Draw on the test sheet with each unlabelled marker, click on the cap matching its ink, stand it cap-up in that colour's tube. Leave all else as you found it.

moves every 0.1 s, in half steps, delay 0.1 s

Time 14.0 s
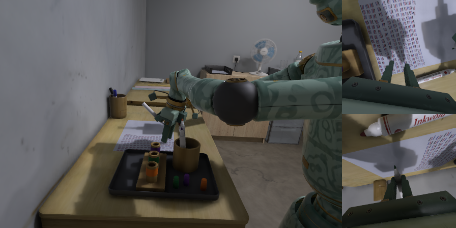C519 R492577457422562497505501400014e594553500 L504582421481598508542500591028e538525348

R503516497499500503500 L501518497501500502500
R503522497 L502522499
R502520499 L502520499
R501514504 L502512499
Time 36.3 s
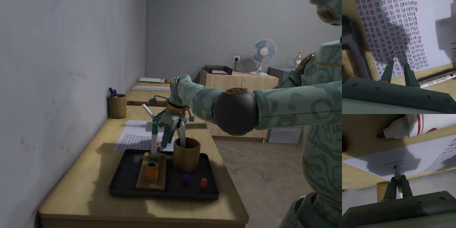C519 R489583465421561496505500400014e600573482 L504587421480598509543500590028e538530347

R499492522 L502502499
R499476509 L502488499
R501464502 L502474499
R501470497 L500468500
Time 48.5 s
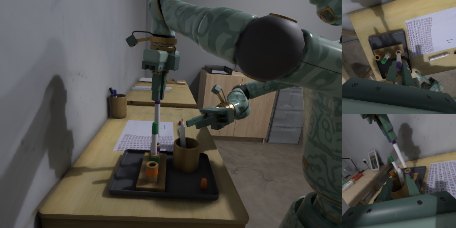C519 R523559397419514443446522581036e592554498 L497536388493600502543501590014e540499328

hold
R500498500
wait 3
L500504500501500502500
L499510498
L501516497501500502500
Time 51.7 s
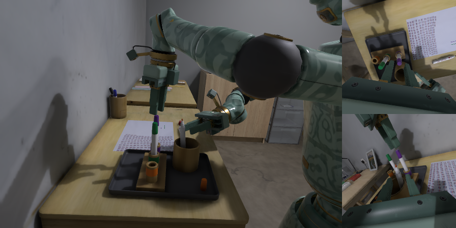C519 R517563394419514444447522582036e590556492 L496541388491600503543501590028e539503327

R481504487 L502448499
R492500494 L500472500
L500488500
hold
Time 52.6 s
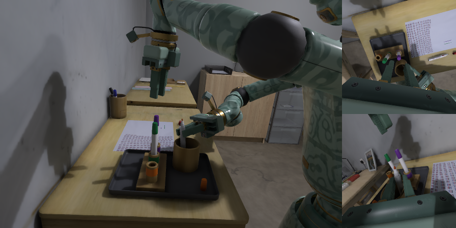C519 R514564392419514444447522582014e589556490 L496534388491600503543501590028e540499328

hold
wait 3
R500492500
R499480503
R498458507
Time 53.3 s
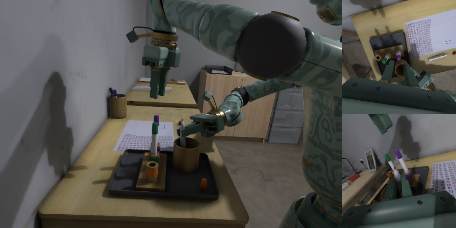C519 R514563392419514444447522582014e588555490 L496534388491600503543501590028e540499328

R498436511
R494420515
R492418515
R493434517496502495500
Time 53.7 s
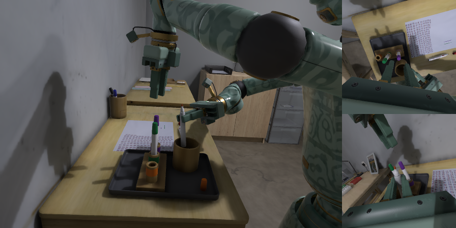C519 R513548395419514444447522582014e584543494 L496534388491600503543501590028e540499328

R492456520487506487500
R487488530472512474500
R482514542457518462500
R477530550446526453500
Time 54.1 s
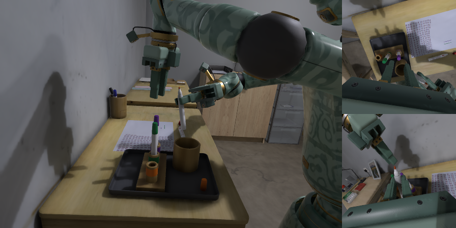C519 R510542400417518446457542580014e585542496 L496534388491600503543501590028e540499328

R474536555438532447500
R475540557435536446500
R474540560434540448500
R474540560433542451500 L507498502
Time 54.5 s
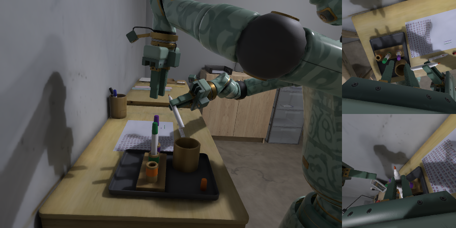C519 R504550413415529456501584554014e590553496 L496534388491600503543501590028e540499328

R474538560433544453500 L516498505
R476538559432546455500 L533502516501500502500
R476538559433550457500 L548512530501500504500
R474538560434552461500 L545536546501500504500
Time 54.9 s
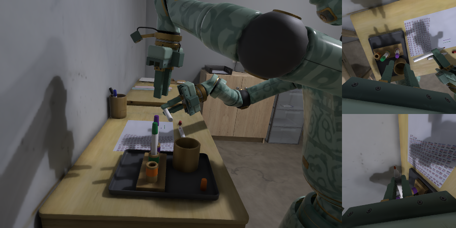C519 R498559426414540467543590498014e595563491 L501535391490599503543501590028e540498327

R474538560435554463500 L532560557504498505500
R474538560434556467500 L513580563504498505500
R474536561435560471500 L501590565504500505500
R474536561436562473500 L495596565504500507500e489570548
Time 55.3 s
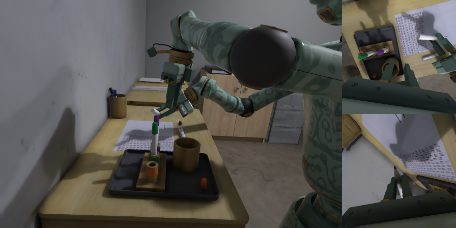C519 R492568439416550480551560438014e597569482 L506549403486599505543501590028e537508334

R476536559437562475500e497512459 L492596564504500507500
R478532554442558479500 L493598559504500507500
R482526546451552485500 L495596553504500507500
R486520534465540491500 L498584537
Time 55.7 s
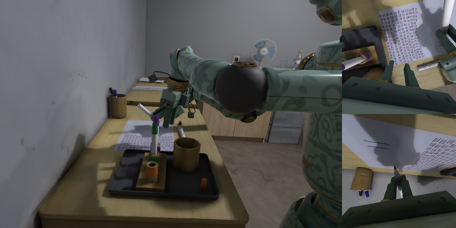C519 R487576452420559491521515403014e596571474 L505571417482598507543501590028e537522345

R492510520482524496500 L496560520
R496502508491512499500 L499532509
L501510502501500502500
hold
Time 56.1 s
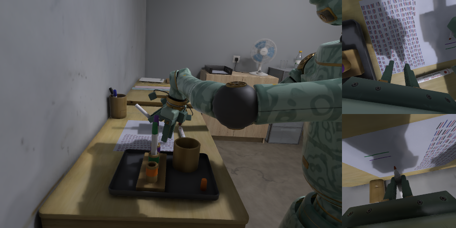C519 R485579456421561496505500400014e595572471 L504582421481598508543501590028e538527348

hold
hold
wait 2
R503504501 L500508500501500502500
R503512501 L500518500
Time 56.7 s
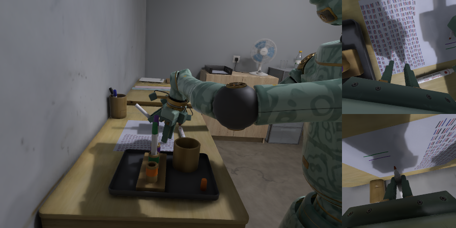C519 R485579456421561496505500400014e595572471 L504582421480598509542501591028e538528348

R500520500501500497500 L502524499
R501520502 L502520499
R502512506 L502512499
R502506512
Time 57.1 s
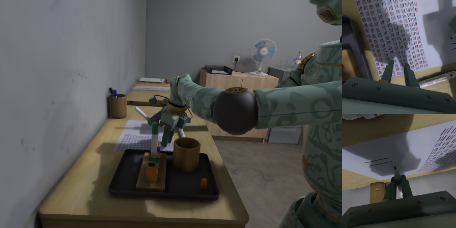C519 R485583456422562496505501400014e596572472 L504587421480598509542501591028e538530348

R498502526
R498500539
R500500542 L500504500500500500500
R499500540
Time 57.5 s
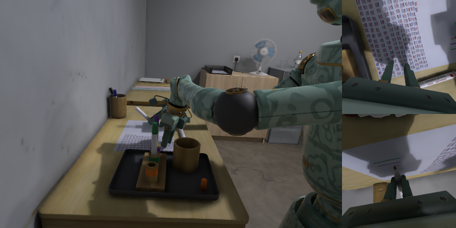C519 R485583462422562496505501400014e596572476 L504587421480597509542501591028e538530348

R498498532
R498492520 L502502499
R499476509 L502488499
R501462502 L500474500
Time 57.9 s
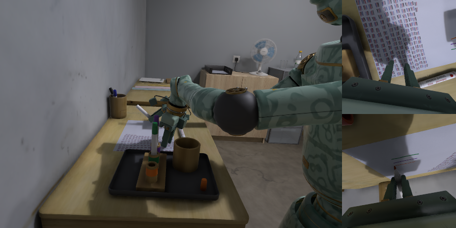C519 R485583468422562496505501400014e596570478 L504587421480598509542501591028e538530347

R502468499 L500468500
R501484497 L502476499
L499488498
hold
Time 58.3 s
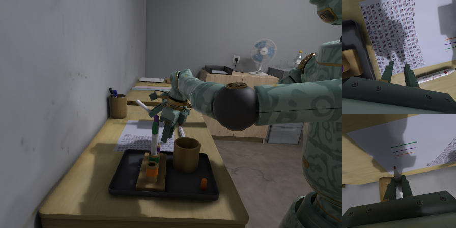C519 R485578468422562496505501400014e595569478 L504581421480597509542501591028e538527347

L502498499
hold
R502498499501498502500 L502498499
R503498497503496501500 L501492497
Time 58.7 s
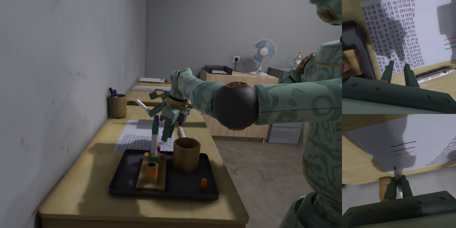C519 R485577468422562496505501400014e595569478 L504581421480597509542501591028e538527347

R504496492509490501500 L504480492
R506492479523476505500 L511456475500502500500
R509488465535462511500 L520434453500504500500
R516484452549450515500 L530424427499506498500
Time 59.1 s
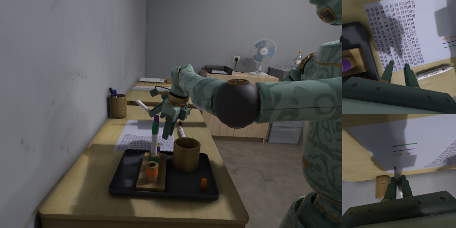C519 R485576465420560493518514403014e596569481 L505575418480597509543501590028e537522340

R517482446560440520500 L539428404499508498500
R516482442565438522500 L544450392497510497500
R518482441565440524500 L545472390497510497500
R518482441566440526500 L547488389499508496500
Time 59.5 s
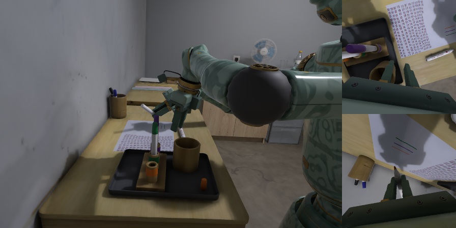C519 R489573453417553483550558435014e598567489 L514562397481598510549501587028e541515317

R517482439567442530500 L548498387497508497500
R518482441568444534500 L547514389497510497500
R518482441569446536500 L544530394497510497500
R518482441570450538500 L538546413497506497500
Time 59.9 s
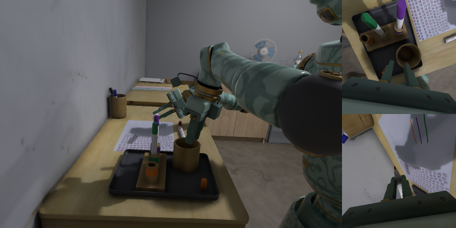C519 R492569440415544472547588497014e597562496 L524563373483598511555501584028e553517294

R519480443568452540500 L529554435499504496500
R517480444569454542500 L518542460499504498500
R517480444570456544500 L509524482
R519480443569458546500 L504510494
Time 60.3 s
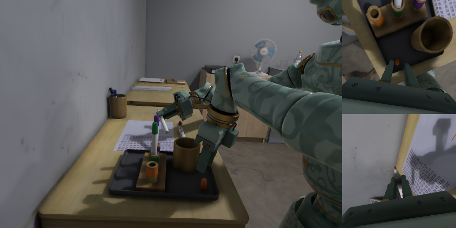C519 R496565427414535462509583556014e594555499 L529573361485598511558500582028e560521286

R519482443569460548500
R519482443568464551500
R517480446566468552500 L500498500
R516482452558472546500
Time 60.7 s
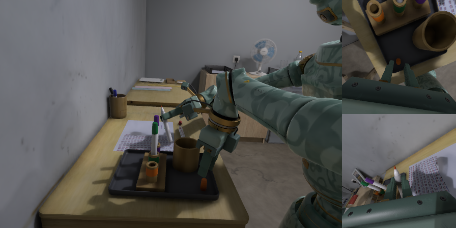C519 R500561414415525453464538585014e590549499 L529574361485598510558500582028e560521286

R512486462544478538500
R509490476527488525500
R506494487515494512500
R503496495
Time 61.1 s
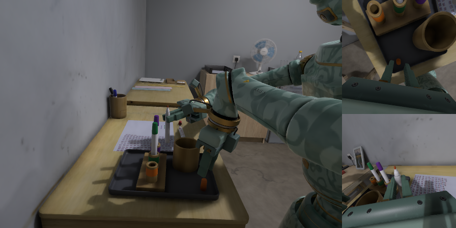C519 R502559407416518448447501585014e588546497 L529574361485598510558500582028e560521286

R501498497
hold
hold
hold
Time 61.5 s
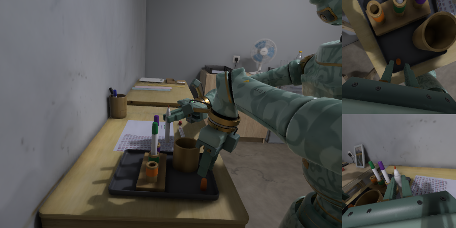C519 R503558407417519448447500585014e587546497 L529574361485598510558500582028e560521286

L500502500499500498500
L500508500
L503526501
R500498500501500502500 L502542499498500501500
L500542500
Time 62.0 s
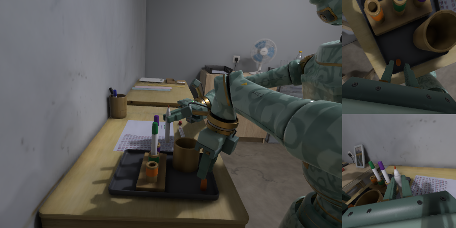C519 R503558407417518448447500585014e587546497 L529578361486598510558500582028e560523286

L500534500
L502518499
L502506499
hold
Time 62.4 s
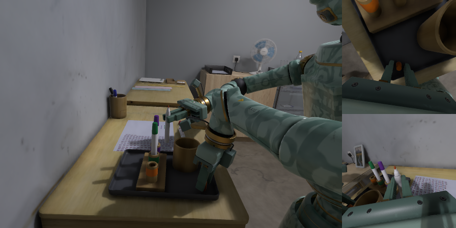C519 R502558407417518448447499585014e587546497 L529584361486599509558501582028e560525287

hold
L503498501500500500472
hold
hold
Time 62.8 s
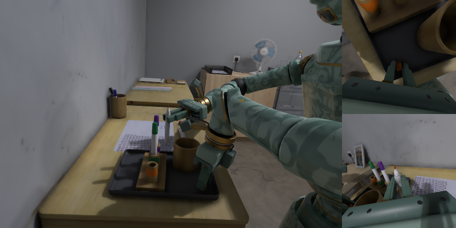C519 R502558407417518448447499585014e587546497 L529584361486599509558501582014e560525287

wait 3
L500492500
L500480500
L500458500
L501440502
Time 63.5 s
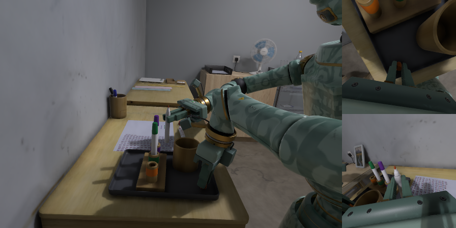C519 R502558407417518448447499585014e587546497 L529581361486599509558501582014e560524287

L496436508500502500500
L492440520500504500500
L480444541500508500500
L470446561499512498500
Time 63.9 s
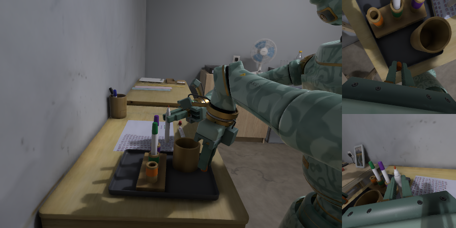C519 R502558407417518448447499585014e587546497 L527568364486598510559501580014e556518291

L462442576500516500500
L459436584502518499500
L457434586502518499500
L458434588501518502500
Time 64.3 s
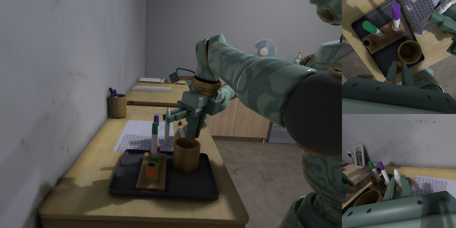C519 R502558407417518448447499585014e587546497 L519554381488599511569500572014e544512308

L458434588501518504500
L459436586503518501500
L461448579503518501500
L466468568503516501500
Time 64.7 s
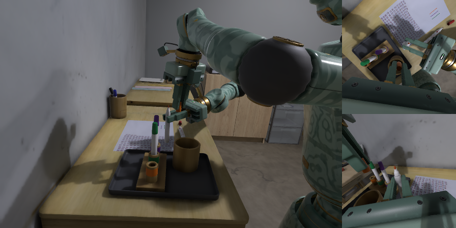C519 R502558407417518448447499585014e587546497 L509540400490599513578500562014e539505329

L475488551501510502500
L485504530501506504500
L492508513
hold
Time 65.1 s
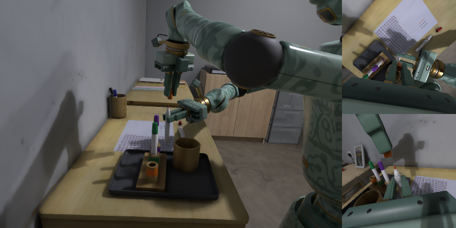C519 R502558407417518448447499585014e587546497 L505538410490598514583500556014e538505337

hold
hold
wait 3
L502504499497500499500
L502512499
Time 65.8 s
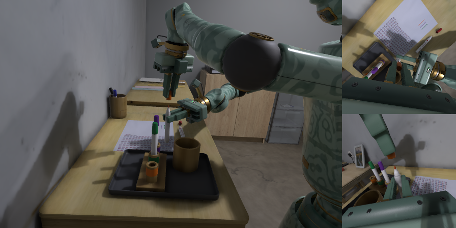C519 R502558407417518448447499585014e587546497 L504539410490598514583501556014e537505338

L502520499497500499500
L502524499496500501500
L502528499
L502532499
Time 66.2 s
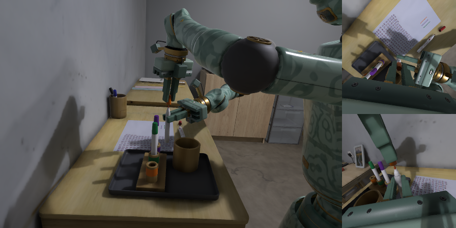C519 R502558407417518448447499585014e587546497 L504544410490599512583502556014e537508338

L502532499
L502528499
R503498501 L502524499
L502522499499500498500
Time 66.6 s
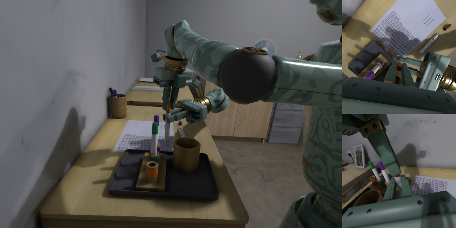C519 R503559407417519448447499585014e587546497 L504550410489599512583502556014e537512337

L501526497
L501528497
L503526497
L503522497
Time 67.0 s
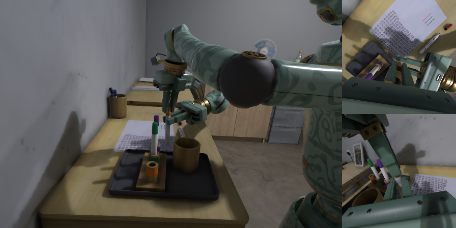C519 R503560407417520448447499585014e587546497 L504552410490599513583501556014e537513337

L501514497
L501506497
L504504499
L504504499
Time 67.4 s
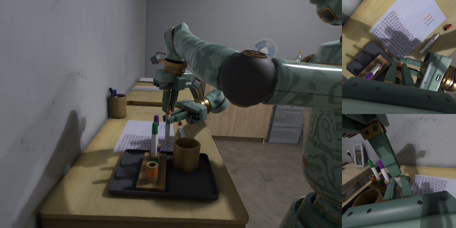C519 R502559407417519448447499585014e587546497 L504550410490599513583501556014e537512337

L502506499
hold
hold
hold
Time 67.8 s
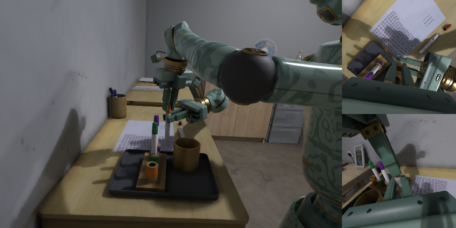C519 R502559407417519448447499585014e587546497 L504550410490599512583502556014e537511337

R502496499498500501522
hold
R502500499500500500500
L502498499
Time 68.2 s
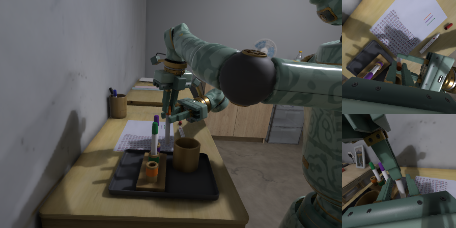C519 R502558407417518448447500585036e587546497 L504551410490599512583501556014e537512337

R503502501
R508500504 L502496499
R516498509 L501492497
R534492518 L502476489
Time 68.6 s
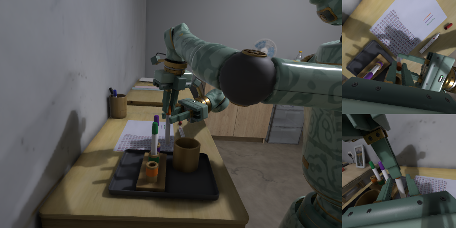C519 R504558408417518448447500585036e588546499 L504551409490599512583501556014e537512337

R548484528 L502456476
R550468530 L506434449
R544458525 L507420422
R535458518 L508426400500498500500
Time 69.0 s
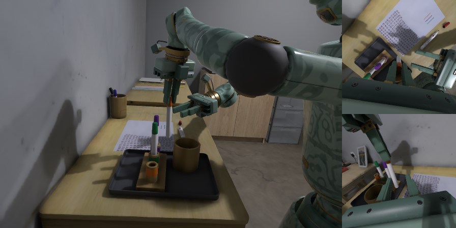C519 R514552414417518448447500585036e594543507 L505538399490599512583502556014e539504328

R526468514 L508444387498498501500
R514482510 L498474382e529498412
R506492504 L486498384e528518421
L468518399
